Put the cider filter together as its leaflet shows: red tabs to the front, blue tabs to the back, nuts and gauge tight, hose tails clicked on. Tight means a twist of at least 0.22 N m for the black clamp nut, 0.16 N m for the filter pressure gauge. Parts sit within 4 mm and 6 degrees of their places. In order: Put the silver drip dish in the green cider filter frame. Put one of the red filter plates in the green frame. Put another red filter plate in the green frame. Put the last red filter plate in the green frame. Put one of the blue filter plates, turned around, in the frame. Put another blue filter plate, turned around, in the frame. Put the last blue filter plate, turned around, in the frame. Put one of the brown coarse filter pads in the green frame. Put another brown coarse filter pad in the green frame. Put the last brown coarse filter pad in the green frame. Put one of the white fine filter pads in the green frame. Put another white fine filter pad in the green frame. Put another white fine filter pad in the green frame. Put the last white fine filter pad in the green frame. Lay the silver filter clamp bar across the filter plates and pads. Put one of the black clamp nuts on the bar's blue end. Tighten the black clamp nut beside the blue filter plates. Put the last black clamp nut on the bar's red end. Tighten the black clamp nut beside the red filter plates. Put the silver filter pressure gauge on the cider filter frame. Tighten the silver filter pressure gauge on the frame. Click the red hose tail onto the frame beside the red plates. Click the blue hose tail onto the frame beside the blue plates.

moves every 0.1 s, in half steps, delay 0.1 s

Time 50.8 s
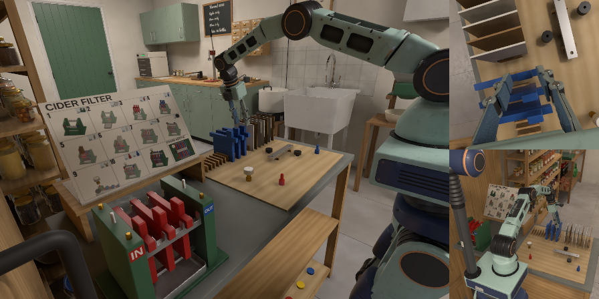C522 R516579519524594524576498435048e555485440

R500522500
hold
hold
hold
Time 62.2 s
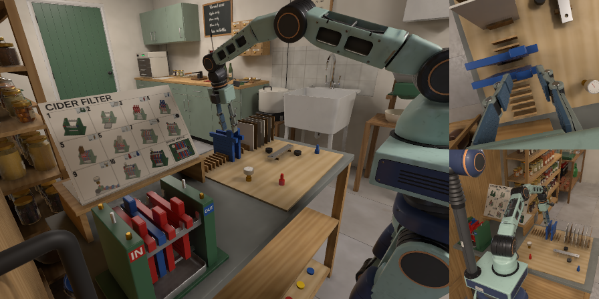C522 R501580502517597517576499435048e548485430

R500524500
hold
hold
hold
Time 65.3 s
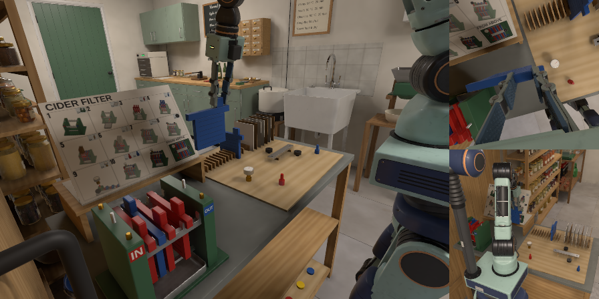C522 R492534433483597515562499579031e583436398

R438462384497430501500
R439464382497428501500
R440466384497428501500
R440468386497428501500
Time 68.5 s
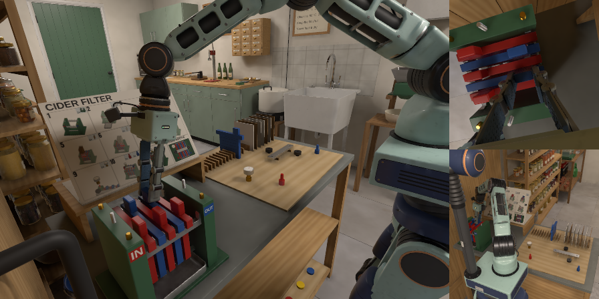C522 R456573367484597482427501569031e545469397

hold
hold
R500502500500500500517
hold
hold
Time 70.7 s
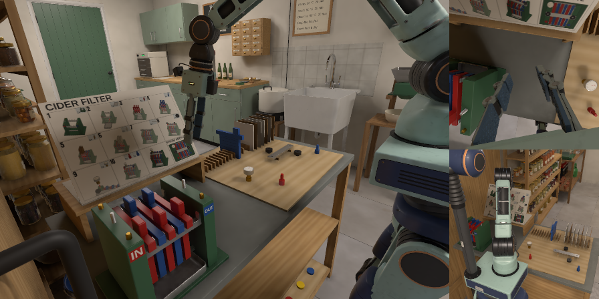C522 R478558427482598504544505590048e565448404

R546498626499572496500
R547498624499572496500
R547498624499574496500
R545498623499574496500
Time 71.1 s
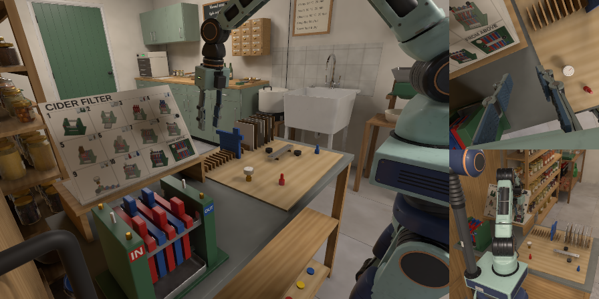C522 R488557454489599511585504553048e564450409

R545500623499574496500
R544502619499572497500
R545506617499570497500
R544512613499568497500
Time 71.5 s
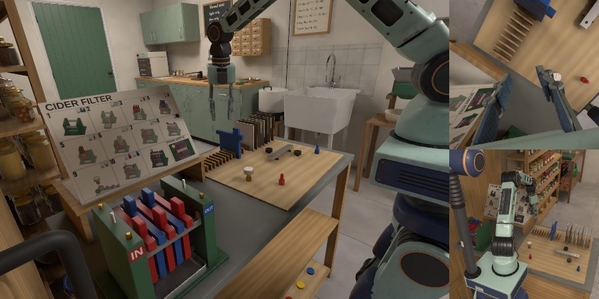C522 R497557480499599513600501500048e559459418

R540520605499566497500
R537526600501564498500
R534536591500560500500
R526546576500552500500
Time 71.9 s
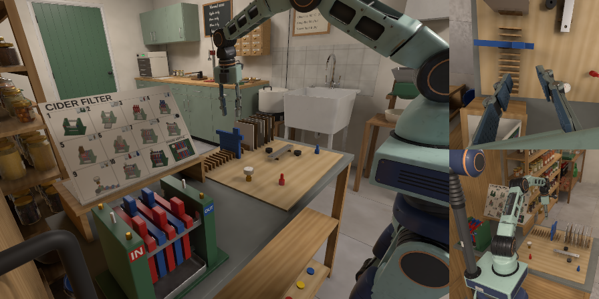C522 R506562503507599510588499452048e556473432

R518556550500534500500
R508560521502514501500
R501558504
R498552499502500501500
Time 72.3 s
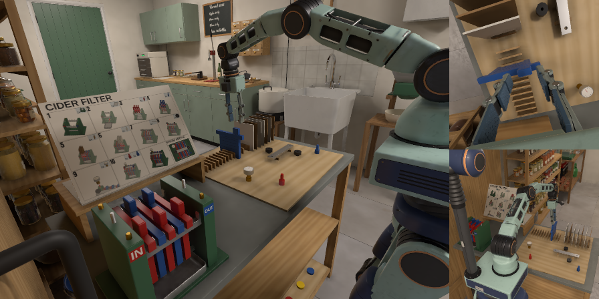C522 R510574512509599508575498434048e554483438

R500550500
R499540502
R500524500
hold
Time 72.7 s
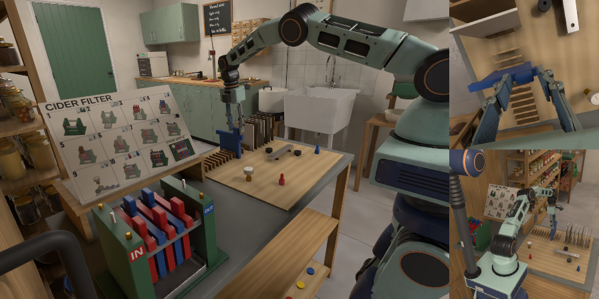C522 R509584512509599508575499434048e553487439

hold
hold
R500500500500500500460
R500500500500500500460
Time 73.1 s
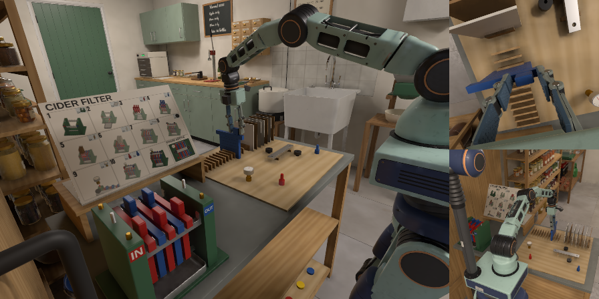C522 R510584512509599508575499434048e553487439

R500500500500500500460
R500500500500500500465
hold
hold
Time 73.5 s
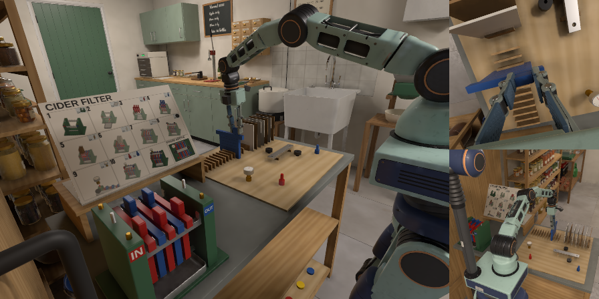C522 R510584512509599508575499434031e553487439

hold
hold
R500478500
R498456499
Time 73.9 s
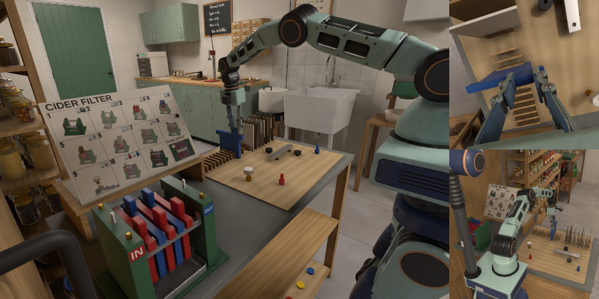C522 R510583512509599508575498434031e553486439

R498436493500494500500
R498428479499486502500
R493426443499464502500
R492424412500444500500
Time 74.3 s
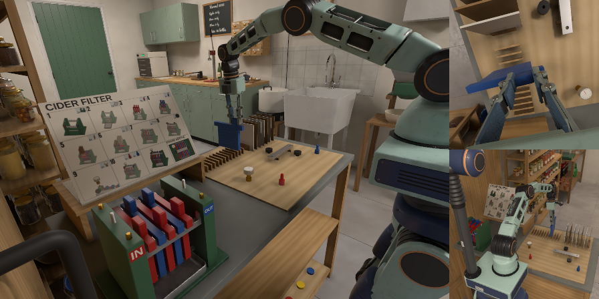C522 R509568506507599509584499445031e556474433

R490426394500432500500
R488428393498430499500
R487432395499430497500
R483432394499432497500
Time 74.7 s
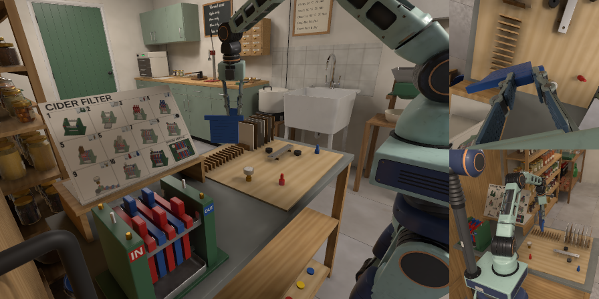C522 R506553483501599512600500494031e564453417

R479434388498430499500
R477436388498428499500
R471440388498428499500
R467444387498428499500
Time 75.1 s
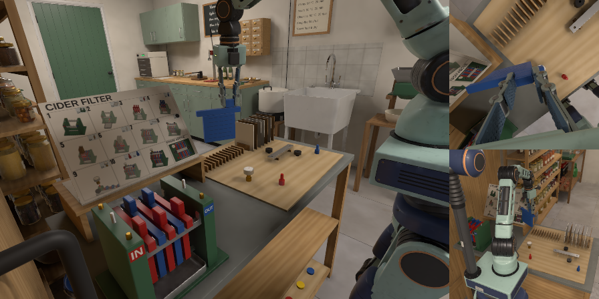C522 R501539459495599510588499547031e575442406

R464450388498432499500
R460452387497430501500
R456456387499430502500
R454460389499432502500
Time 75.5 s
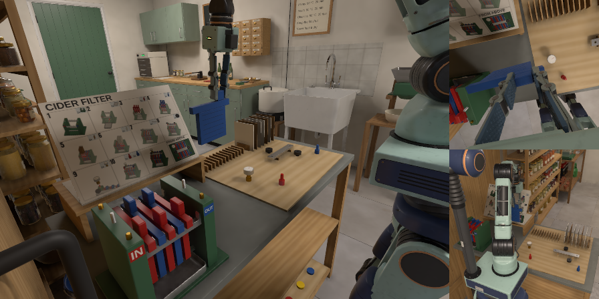C522 R493528434491599506552500585031e579438400

R452462388498432499500
R452466388498432499500
R450476392497434501500
R450482392497432501500
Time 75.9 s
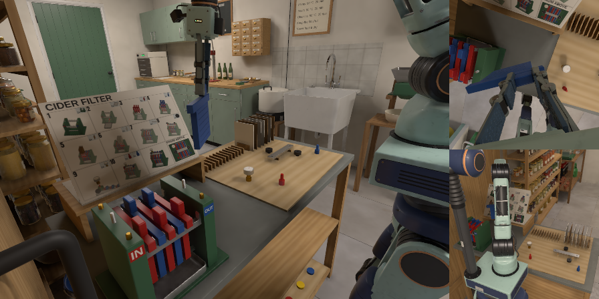C522 R482521410490599500503500600031e575440397

R451492398499434502500
R449500402499438502500
R450508406497440501500
R450518413497442501500
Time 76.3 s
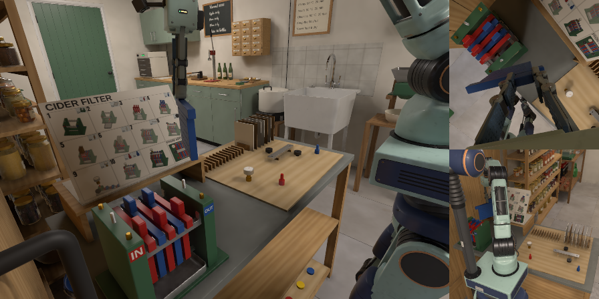C522 R471521388491599495456500590031e565446394

R451528422497446501500
R457536430497454501500
R474544456499472502500
R487544481499486502500
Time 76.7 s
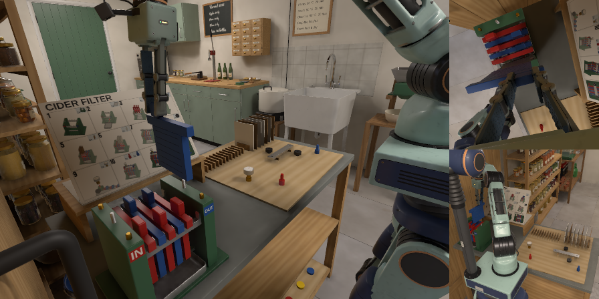C522 R462529374493599492429501570031e555455391

R497526495
hold
R502498501
hold
